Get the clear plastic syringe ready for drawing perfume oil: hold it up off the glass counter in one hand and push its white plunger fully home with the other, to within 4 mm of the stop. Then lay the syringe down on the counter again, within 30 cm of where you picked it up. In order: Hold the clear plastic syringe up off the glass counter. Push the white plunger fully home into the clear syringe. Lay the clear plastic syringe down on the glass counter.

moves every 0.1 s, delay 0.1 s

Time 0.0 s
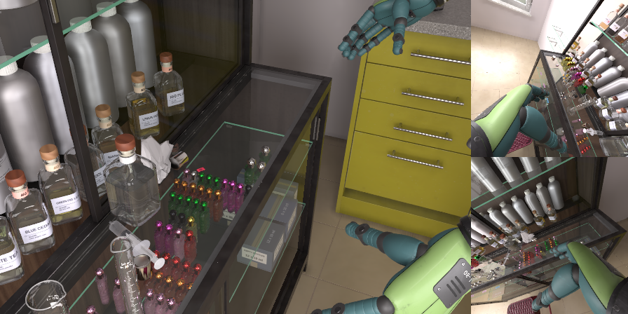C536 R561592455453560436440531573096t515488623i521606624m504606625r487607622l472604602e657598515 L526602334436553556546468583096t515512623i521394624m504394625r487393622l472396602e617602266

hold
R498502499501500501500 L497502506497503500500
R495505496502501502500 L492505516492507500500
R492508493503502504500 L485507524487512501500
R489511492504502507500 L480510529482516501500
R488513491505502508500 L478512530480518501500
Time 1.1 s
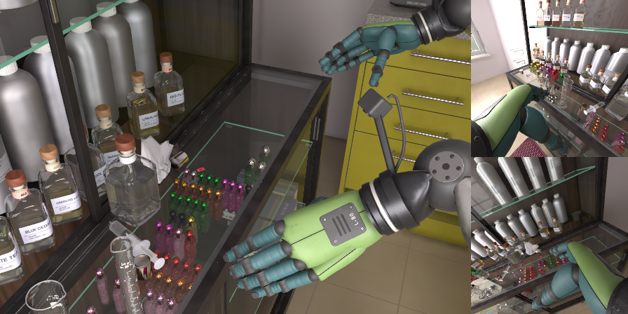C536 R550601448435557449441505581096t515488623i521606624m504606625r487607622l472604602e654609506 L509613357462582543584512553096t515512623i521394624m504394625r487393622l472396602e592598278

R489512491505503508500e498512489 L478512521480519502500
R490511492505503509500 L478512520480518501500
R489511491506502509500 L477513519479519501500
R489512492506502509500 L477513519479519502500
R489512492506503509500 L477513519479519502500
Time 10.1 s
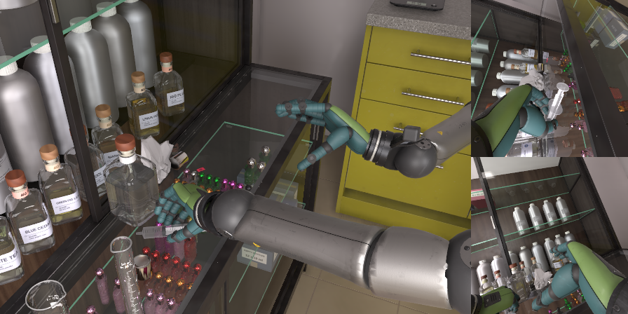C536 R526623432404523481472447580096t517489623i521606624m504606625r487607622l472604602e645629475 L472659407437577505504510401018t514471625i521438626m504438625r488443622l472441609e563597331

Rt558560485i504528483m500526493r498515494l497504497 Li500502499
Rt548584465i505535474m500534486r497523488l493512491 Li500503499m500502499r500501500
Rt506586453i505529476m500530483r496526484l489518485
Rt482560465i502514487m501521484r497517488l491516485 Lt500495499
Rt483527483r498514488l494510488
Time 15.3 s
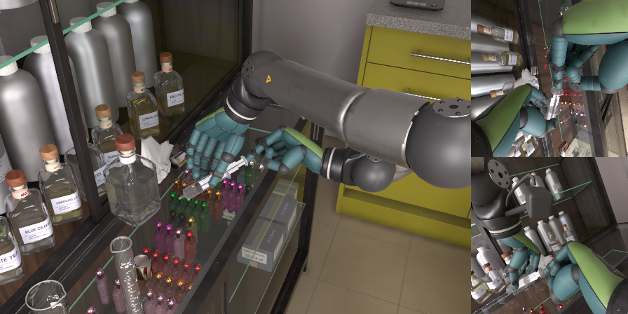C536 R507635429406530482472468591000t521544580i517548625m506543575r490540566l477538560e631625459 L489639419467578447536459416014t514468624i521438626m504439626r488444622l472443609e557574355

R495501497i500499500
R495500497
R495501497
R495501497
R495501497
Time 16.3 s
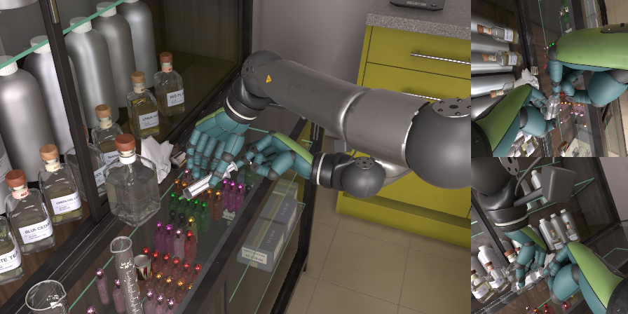C536 R502636426406529482472468591000t521544580i518546624m506543575r490540566l477538560e625621457 L488639419467578447536459416014t514468624i520439626m503439625r488444622l472443609e557574355

R496501498i499502501e493494500
R496501497e493494500
R496501497e493493500
R501500500e502502500 L500500500500500500500
R502500501 L501500501
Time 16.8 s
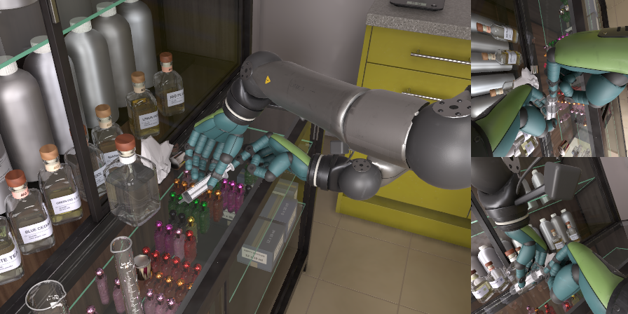C536 R501636426406529482473468591000t521544580i517550625m506543575r490540566l477538560e624620457 L488639418467578447537459417014t514468624i520438626m503439625r488444622l472443609e557574355

Ri500498499
hold
Ri500498499
Ri500497499
R503499501 L499500500
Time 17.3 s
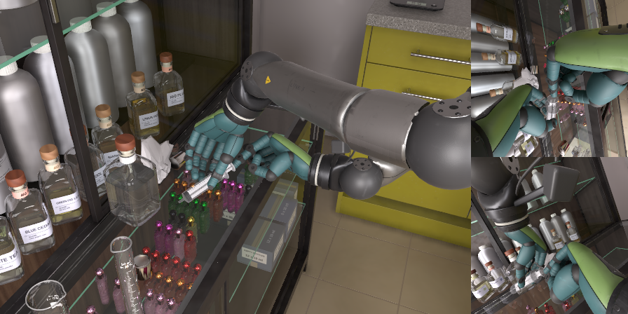C536 R502636426406529482472468591000t521544580i517549625m506543575r490540566l477538560e624620457 L488639418467578447537459417013t514468624i520439626m503439625r488444622l472443609e557574355

R513497506 L498500498501501501500
R524496512 L495500494503502502500t502486496i500509497m501505498
R532496515 L490501488505504504500t502487496
R535495514 L486503483507507506500
R537494514e529509529 L482506479510509507500i500508497
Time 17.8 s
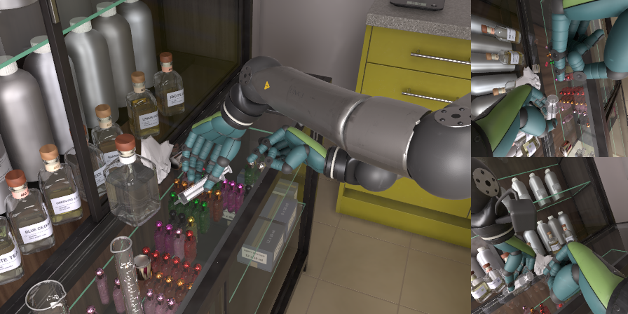C536 R513634431406530482472469591000t521544580i517546624m506543575r490540566l477538560e635625468 L485640415461579453534465413014t514468624i521439626m504439625r488444622l472443609e556575346

R537494514i500501500e528506528 L482509478512510509500
R537495513 L483511480512510510500t501486496
R536495512i500499500 L485515482512511509500t501484495i499509497
R531496511 L487520484512511509500t501485495
R524497509i500499500 L490523487511510509500t501483495
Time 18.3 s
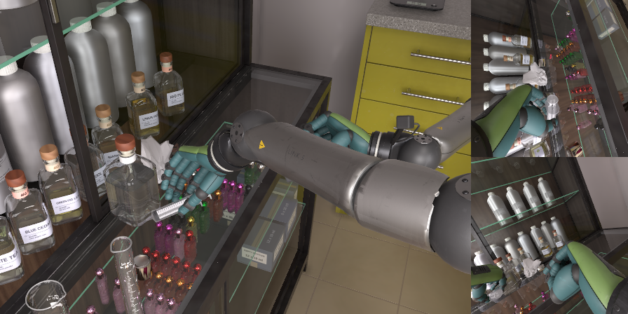C536 R533631439406530482473469591000t521544580i517547624m506543575r490540566l477538560e651628481 L475646406441578480519490402014t514468624i521439625m504439625r488444622l472443609e558583327

R518497507i500501501 L495524492510509508500t501481494i499511497m500506498
R512498505e509498510 L498523495509508507500t501486496i499508498m500505499
R506500502 L499519498507506505500t501487496e500501500
R501500500 L499515499505504504500i500509497e498497503
L499509500503503503500e501505502
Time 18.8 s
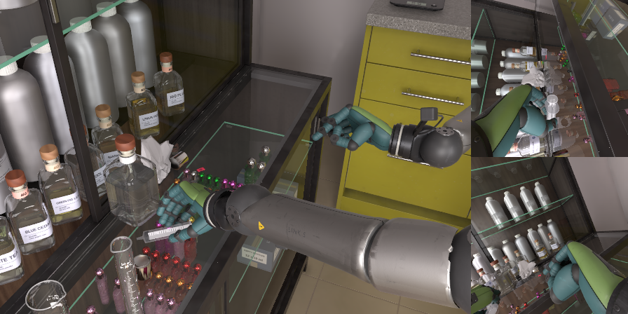C536 R540630442406529482473469591000t521544580i518546624m506543575r490540566l477538560e655628485 L473657403431572500506506400014t514468624i521438626m504439625r488444622l472443609e560587324

L500506500502502501500
L500503500
hold
Lt501484495i499509497m501505498
Lt501482494i499510496m501506497
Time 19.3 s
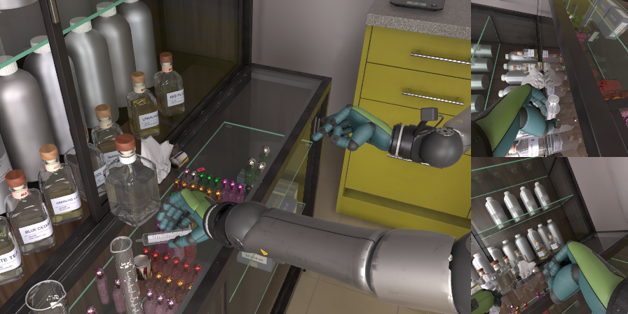C536 R540630442406529482473469591000t521544580i518546624m506543575r490540566l477538560e655628485 L472659403429570505503510401014t514468624i521439625m504440625r488444622l472443609e561590324

Lt501489497i500506498m500503499
Lt500498500i500501500m500501500
L501500500t500501500i500499500m500499500r500499500l500499500e498494500
L501499500t500501500i500498500m500498500r500498500l500498500
L500496500t500502499i500498500m500497500r500497500l500497500
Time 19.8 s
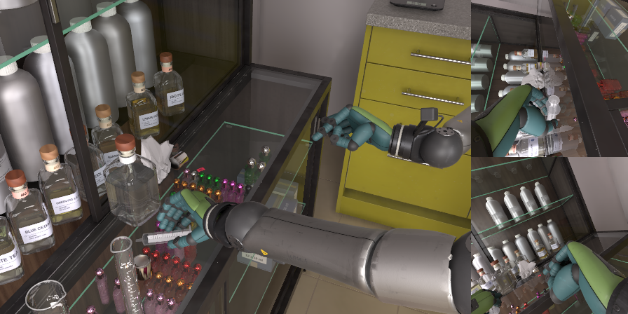C536 R540630442406529482473469591000t521544580i518546624m506543575r490540566l477538560e655628485 L473659403429570505503510401016t514470625i521438626m504439625r488444622l472443609e561590324

L501490500i500497500m500497500r500497500l500497500e498493495
L503484499t500506500i500493500m500493500r500490500l500492500e500495489
L508479497t501511500i500489500m500489500r500483500l500485500e505503480
L513475494t501515500i500485500m500485500r500480500l499483501e509507474
L521470490t501513500i500487500m500486500r500484500l499483500
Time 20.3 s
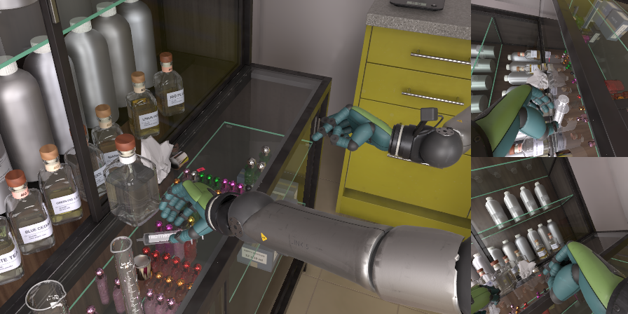C536 R540630442406529482473469591000t521544580i518546624m506543575r490540566l477538560e655628485 L475652402429570505503510401035t515479624i521428626m504428625r488429622l472429610e562589316

L529467487l501489499
L534469486500500501500t500504500l502493499
L536471486m500499500
L532476487l500499500
L527481489
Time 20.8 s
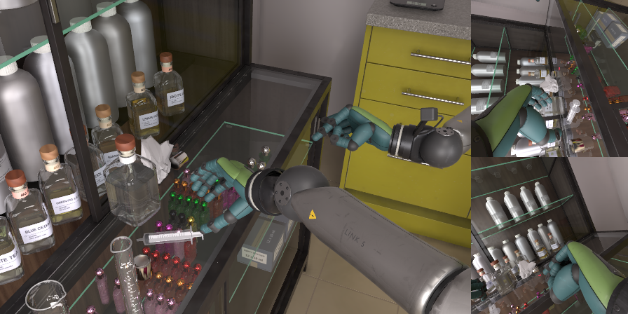C536 R540630442406529482473469591000t521544580i518546624m506543575r490540566l477538560e655628485 L492635395428570505503510401057t515489624i521417626m504417625r488417622l473414609e570589297

L522487492
L515491494
L508495497
hold
hold
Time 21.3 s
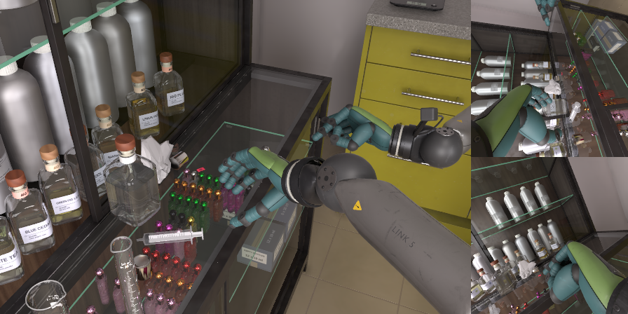C536 R540630442406529482473469591000t521544580i518546624m506543575r490540566l477538560e655628485 L501629392429570505503510401057t515489624i521417626m504417625r488417622l472415609e573587291

hold
hold
hold
hold
hold
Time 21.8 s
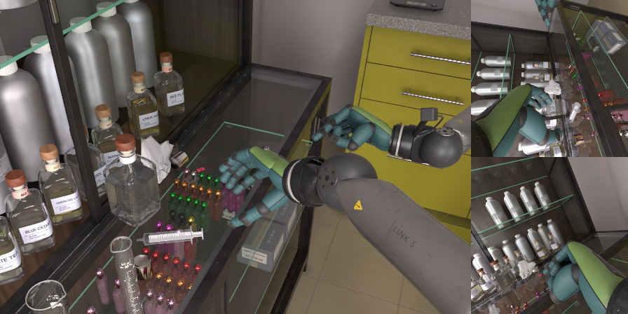C536 R540630442406529482473469591000t521544580i518546624m506543575r490540566l477538560e655628485 L501629392429570505503510401057t515489624i521417626m504417625r488417622l472415609e573587291

hold
hold
hold
hold
hold
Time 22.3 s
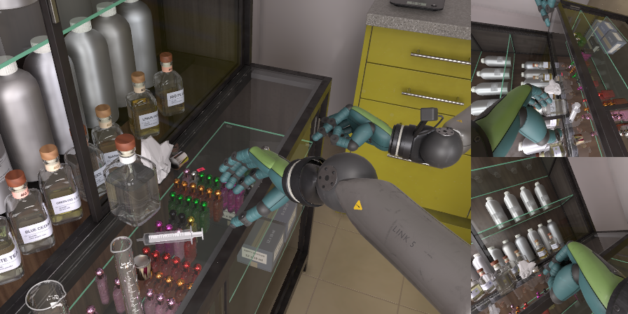C536 R540630442406529482473469591000t521544580i518546624m506543575r490540566l477538560e655628485 L501629392429570505503510401057t515489624i521417626m504417625r488417622l472415609e573587291

done
